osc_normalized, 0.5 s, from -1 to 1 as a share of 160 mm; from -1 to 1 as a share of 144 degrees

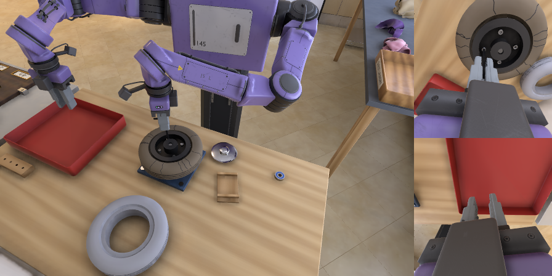R 431 -420 172, 0 0 -100, 0 -100 0, 25. L 426 -104 146, 0 0 -100, 95 32 0, 8. Base. Camera 898 123 637, -67 -13 -73, -22 98 2

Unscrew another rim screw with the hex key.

[0.000, 0.000, 0.000, 0.000, 0.000, 0.000, 0.48, 0.018, 0.009, 0.004, 0.000, 0.000, 0.259, 1.00, 0.000, 0.000, 0.000]
